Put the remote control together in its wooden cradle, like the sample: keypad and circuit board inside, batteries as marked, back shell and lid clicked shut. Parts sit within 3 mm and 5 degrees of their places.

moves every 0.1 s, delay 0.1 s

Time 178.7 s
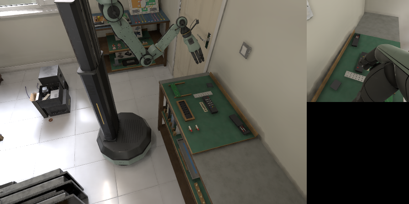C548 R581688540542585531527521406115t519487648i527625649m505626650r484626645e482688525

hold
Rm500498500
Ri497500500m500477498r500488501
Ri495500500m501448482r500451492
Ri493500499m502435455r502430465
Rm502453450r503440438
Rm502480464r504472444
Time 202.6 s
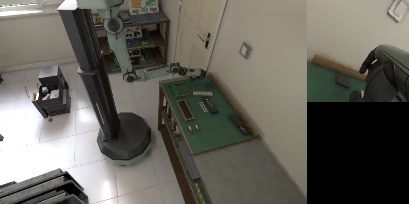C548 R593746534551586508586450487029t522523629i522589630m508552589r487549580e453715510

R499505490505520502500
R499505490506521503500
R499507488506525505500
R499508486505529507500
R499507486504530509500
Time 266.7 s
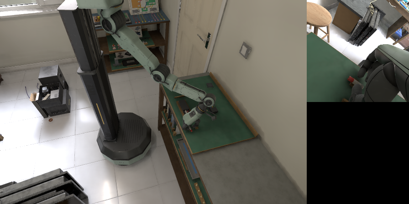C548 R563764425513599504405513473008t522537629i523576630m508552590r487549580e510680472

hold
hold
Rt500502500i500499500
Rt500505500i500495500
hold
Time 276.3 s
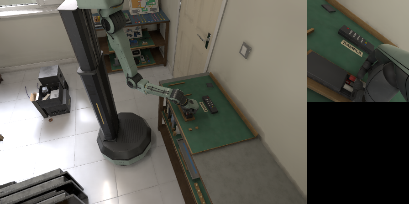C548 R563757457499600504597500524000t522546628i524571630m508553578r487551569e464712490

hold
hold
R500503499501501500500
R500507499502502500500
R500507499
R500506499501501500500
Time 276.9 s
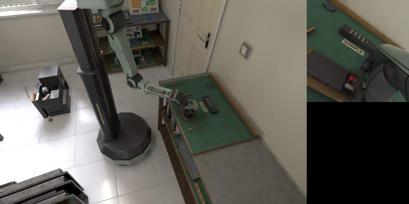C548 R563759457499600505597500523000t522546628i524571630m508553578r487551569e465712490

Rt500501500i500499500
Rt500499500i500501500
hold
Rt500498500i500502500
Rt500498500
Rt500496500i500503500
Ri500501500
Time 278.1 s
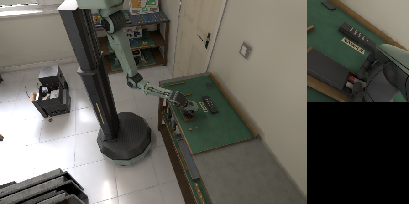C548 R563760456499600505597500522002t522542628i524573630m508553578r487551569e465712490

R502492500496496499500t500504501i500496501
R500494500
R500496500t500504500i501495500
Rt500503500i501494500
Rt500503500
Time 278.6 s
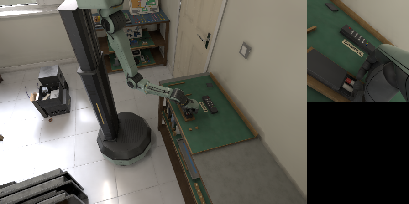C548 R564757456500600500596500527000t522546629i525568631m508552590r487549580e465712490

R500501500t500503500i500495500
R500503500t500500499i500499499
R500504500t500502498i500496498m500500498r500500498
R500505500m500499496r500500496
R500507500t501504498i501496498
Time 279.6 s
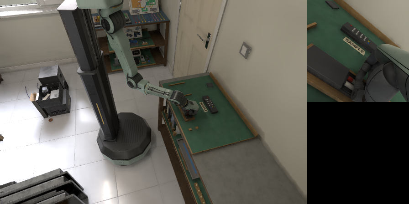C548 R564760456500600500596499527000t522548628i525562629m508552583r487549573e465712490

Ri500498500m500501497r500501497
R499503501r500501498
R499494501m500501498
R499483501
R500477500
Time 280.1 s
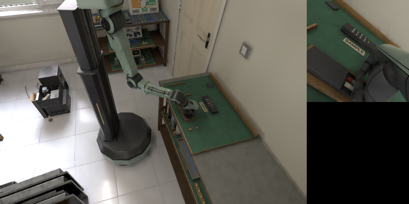C548 R564757456500600501596500527000t522548628i525563630m508553578r487551570e465712490

R500478500
R500487500
hold
hold
R500500500t500502499i500498499
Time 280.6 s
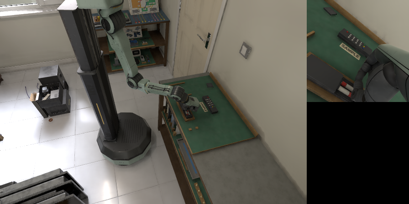C548 R564751456500600500596500527000t522548628i525563630m508553578r487551570e466711490

Rt500502500i500499500m500500501
Rt512507501i498511507m500499506r500499502
Rt538521498i497545515m498506541r500495519
Rt551539487i501584502m495552570r497517560
Rt543552472i509585485m497618545r493577569
Rt516555462i510561472m499623501r491627524
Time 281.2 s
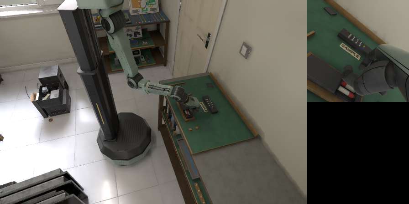C548 R564751456500600500596500527009t568574624i523627643m505577640r486551613e466711489

Rt497540468i509527480
Rt491520483i504505496m501516489r499541482
Rt494502500i498490510m500491507r500504497
Rt496482512i490454530m499443525r501474516
Rt487465517i490419530m501395499r504417512
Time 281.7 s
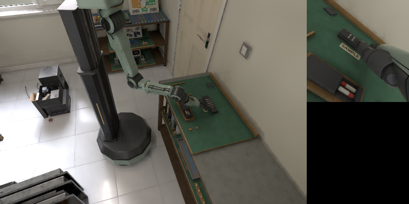C548 R564751456500600500596500527020t572617594i529653634m505660640r478660629e466711489

Rt472452510i493412518m502394461r508389471
Rt463450496i499435501m503435441r507415442
Rt471465493m502480459r504467445
Rt485481494i500492498
Ri501496499m500499496r500500493
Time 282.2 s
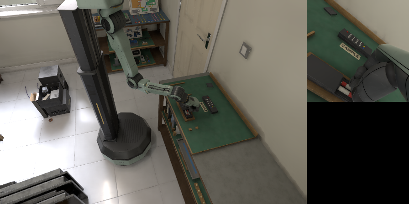C548 R564751456500600500596500527000t532555599i522563651m508553591r486549582e466711490

R501498501t498498499i501496499
R502491503500500498500t498498499i501496499r500500499
R504484507499501495500
R512490518498502489500i500498499
R520499529498502482500t498500499
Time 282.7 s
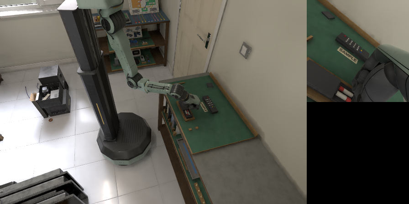C548 R567747460509600499596492526000t529553597i523558649m508553590r486549580e463712492

R522505534497502479500
R523506535497502478500i500499500
R526507537497501478500i500500501
R530508541498501480500i500499500
R534507545499500482500
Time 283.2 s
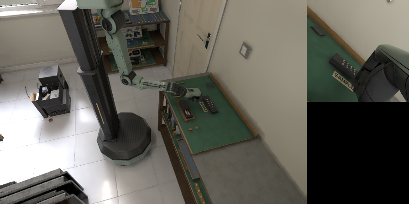C548 R581749478542590494588460524000t527553596i523558649m508552590r486549580e452715501

R536507547501500487500
R537505547504500492500
R538503547505500497500
R539502547506500501500
R538502546505500505500
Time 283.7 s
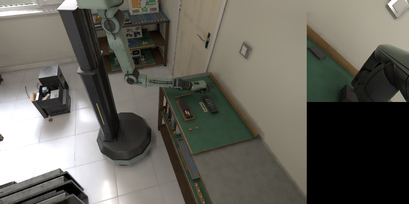C548 R601751503555583498582447521000t527553597i523557649m508553590r486549580e459714504

R538502545504501508500
R539501545504501511500
R538500544503501514500
R535500541502501515500
R531501535502500513500
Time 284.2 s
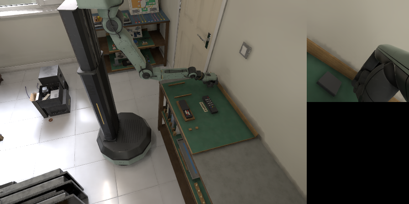C548 R621753528537593503591463517000t527553597i523557649m508553590r486549580e484706509

R522503525502500509500
R512504515501500506500
R505503506
R501500501
hold
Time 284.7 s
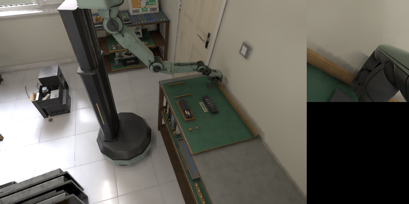C548 R629755538525597504595474516000t527553597i523557649m508553590r486549580e502695515

hold
R501507500
R501513500
R501514500
R501512501
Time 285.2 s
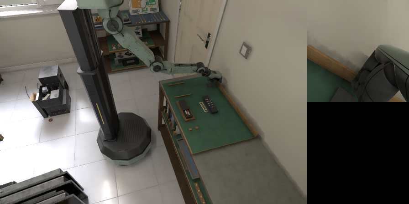C548 R629759538525597504595474516000t527553597i523557649m508553590r486549580e503694515

R500511501
R499509500
R494505497
R488501495
R485500495
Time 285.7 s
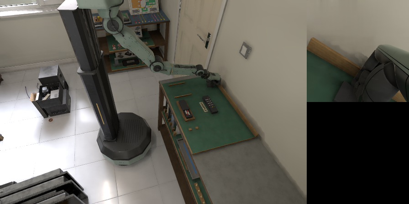C548 R627763537526597504595474516000t527553597i523557649m508553590r486549580e501696514

R487499495
R494495497
R500488500
R501483501
R499480500
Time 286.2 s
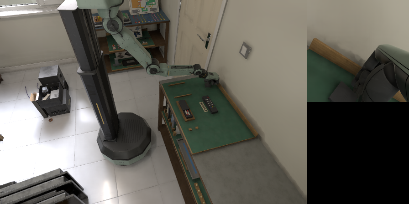C548 R624759536526597504595474516000t527553597i523557649m508553590r486549580e496699514

R498481499
R498485499
hold
R500499500
hold
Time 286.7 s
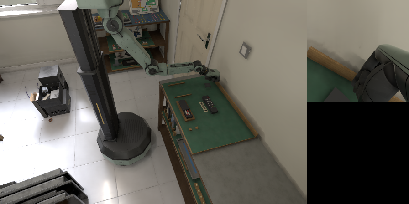C548 R623752536526597504595474516000t527553597i523557649m508553590r486549580e495700513

hold
R494499502500503503500
R488498503499506506500
R487498503499507507500
R489499503499506506500
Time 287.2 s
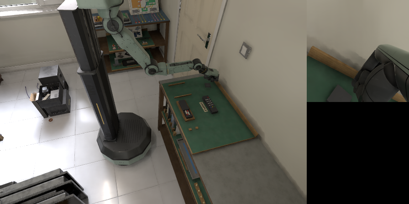C548 R619751536520598503597479510000t527553597i523557649m508553590r486549580e494701514

R493499502499503504500
hold
R500500500
hold
Ri500501500
Rt500501507i499510503
Rt497491534i497526505
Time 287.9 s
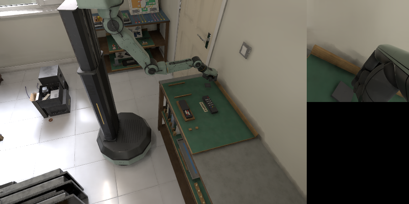C548 R617751537516599501599484507000t527553597i523557649m508553590r486549580e493701516

Rt494463551i496550503
Rt493440542i497557497
Rt495447519i499543495
Rt498468500
Rt499487497i500510497
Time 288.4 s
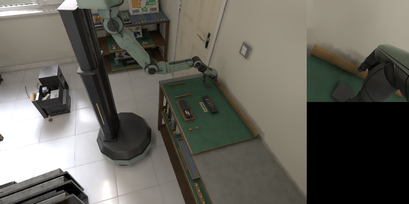C548 R617751537516599501599484507065t520500650i519615651m508553590r486549580e493701516

Rt500494498
hold
Ri500503499
hold
Rt500502501i500499500
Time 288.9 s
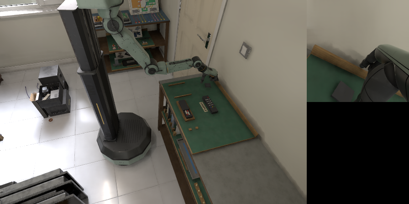C548 R617751537516599501599484507082t520487647i519623649m508553590r486549580e493701516

R500500500501500498500t500509502i500495501
R499500500501500495500t500513502i500492501
R498501499502501492500t500514500i500493499
R497502499503501489500t500510499i500496498
R497502499503501486500t500508499
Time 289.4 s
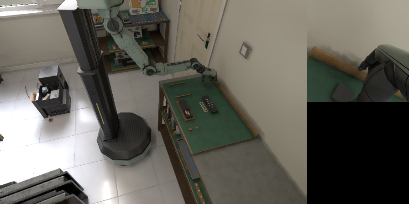C548 R617751537527596504596473505059t520503649i520609651m508553590r486549580e487704514

R497502499503501484500t500508500i500497499
R497503499504501483500t500509496i500493500
R496503499504502483500t501511488i500490496
R497503500503502490500t501510484i500489490
R499503501501502500500i500494492
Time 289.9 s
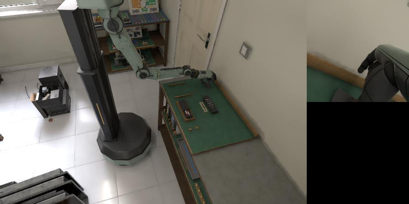C548 R616752536551586508586449500040t520517641i520600648m508552590r486549580e477709513

R502503500499503509500i500496492
R503504500498502515500i501497494
R503503501498501517500t498500500i501499495
R502503501498501518500t501500500i501499496
R502503501498501518500t501500500
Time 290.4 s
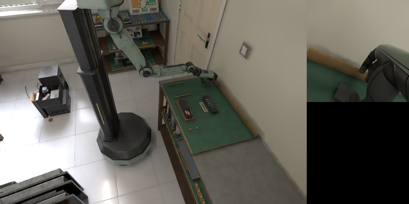C548 R616754537532595505595468498033t520521632i521593636m508553590r486549580e483706514

R503503500497501517500
R503503500498501516500
R502503500498501513500
R501503500499501509500
R501505500499500506500
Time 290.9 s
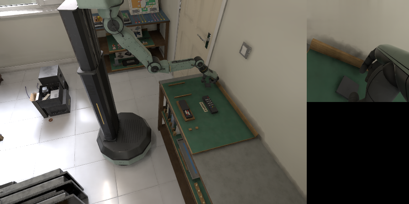C548 R616757537504600501600496497033t521521632i521592634m508553590r486549580e498698517

R501504500
hold
hold
R500501500
R500507500
R500512500
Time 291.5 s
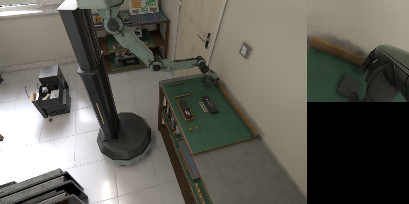C548 R616759537500600500600500497033t521521632i521592634m508553590r486549580e501695518

R499513500
R499512500
R499510500
R500508500
R500505500
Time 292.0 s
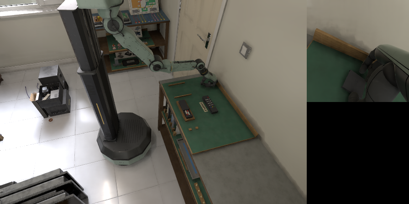C548 R616765537500600500600500497033t521521632i521592634m508553590r486549580e502695518

hold
hold
Rt500501497i500498497
Rt501505497i501495497
Ri501495497
Ri501496499
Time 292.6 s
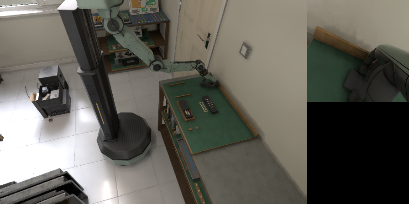C548 R616766537500600500600500497027t522524629i522588631m508553590r486549580e502695518

Ri500496500
Rt500501499i500495500
Rt499498501i500499500
Rt499501501i500498499m500500498r500500498
Rt500503500i501496498m500499496r500500496
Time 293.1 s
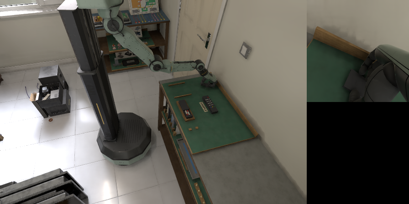C548 R616766537500600500600500497026t522524630i522585631m508553590r486549580e502695518

Rt501507498i501493498
Rt501507497i501492498m500500496r500500496
Rm501500496r500500497
Rm501500496r500500497
Rm500500496r500501497
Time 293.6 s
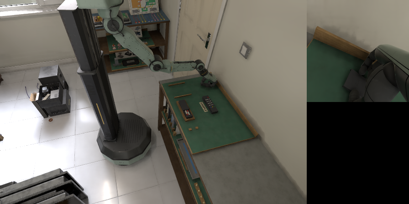C548 R616766537500600500600500497025t523525630i522585631m508552583r486549574e502695518

Rm500500496r500501497
R500499500
R499490499m500500496r500501497
R497481496500500498500
R491481488500499493500
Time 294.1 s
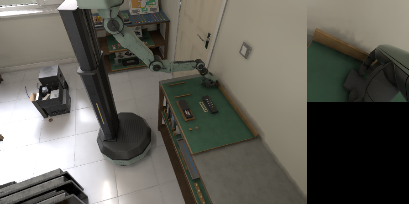C548 R616762536502600500600498497025t523525630i522585631m508552577r486550569e500696517

R485485481499498488500t499506498m500502499r500501498
R481487477499498485500
R478488473499497482500
R476490470499497480500
R474490467498497481500
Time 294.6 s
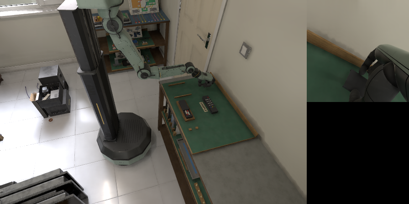C548 R608755524528596499596472501026t522525630i522585631m508554576r486551567e480708511

R474491466498497483500
R474493465498496485500
R474495464497497488500
R474496463496498491500
R474498463495497494500
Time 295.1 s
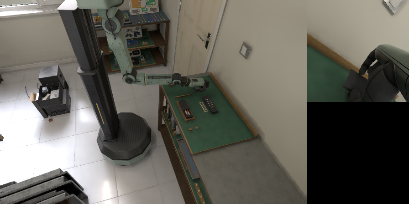C548 R593749503554584498584446510026t522525630i522585631m508554576r486551567e452716506

R472500459494497499500
R470501454493498504500
R469502451494497510500
R469504451495497516500
R473504454497497520500
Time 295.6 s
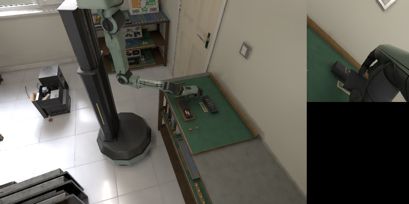C548 R578750481548587492587454520026t522525630i522585631m508554576r486551567e445716505

R477504458498498523500
R479504462498498524500
R480504465498498522500
R484505472498498518500
R490508482498499513500
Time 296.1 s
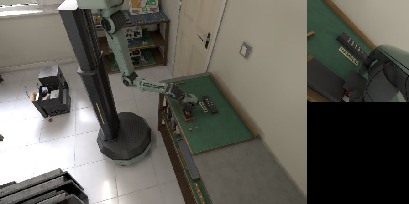C548 R565753460513599490596490526026t522525630i522585631m508554576r486551567e456715497

R495507491499500508500
R498504497
hold
hold
R500501499501500500500
R499503498503499499500
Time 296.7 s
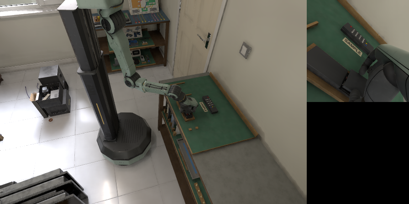C548 R562755456503599489596500527026t522525630i522585631m508554576r486551567e460713494

R499505499
R500505500
R500503502
R499501502501500500500
R500502500507500502500
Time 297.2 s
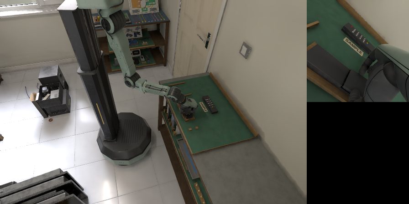C548 R562757456504600492596498528026t522525630i522585631m508554576r486551567e460713494

R500503498511500503500
R500504498508500502500
R500504499
R500505500
R500505500500500500500
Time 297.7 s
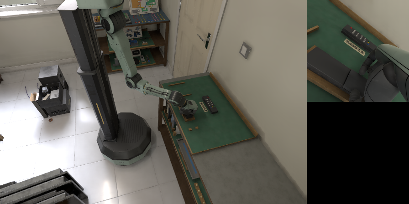C548 R562759456501600503596498527026t522525630i522586631m508554576r486551567e463712490

R500505500
R500507500
hold
hold
hold
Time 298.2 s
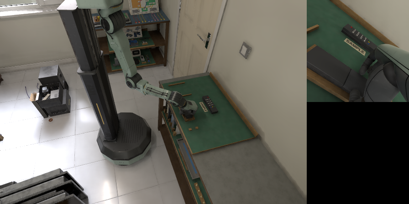C548 R562760456502600503596497527026t522525629i522586631m508554576r486551567e464712490

R500503500
R500501500t499504499i501493498
Rt500501499i501498499
Rt500499500i500501500
hold
Rt500498500
